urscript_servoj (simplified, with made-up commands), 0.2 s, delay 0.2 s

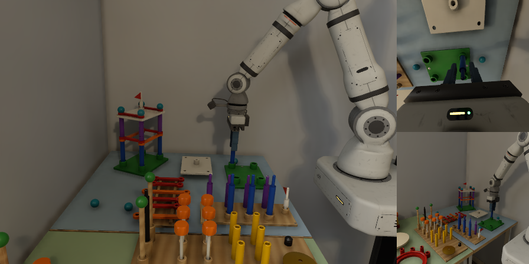R joints 17 19 125 0 36 -19, 457 -125 89, 0 0 -100, 3 -100 0, 30. Torso joints 404. Camera 585 856 433, 0 -96 -29, -100 -1 4
servoj([0.3052, 0.3386, 2.1801, -0.0005, 0.6219, -0.3303])
rq_move(186)
set_torso([0.404])

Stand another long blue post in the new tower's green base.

servoj([0.2333, 0.2092, 2.1372, -0.0012, 0.7947, -0.2579])
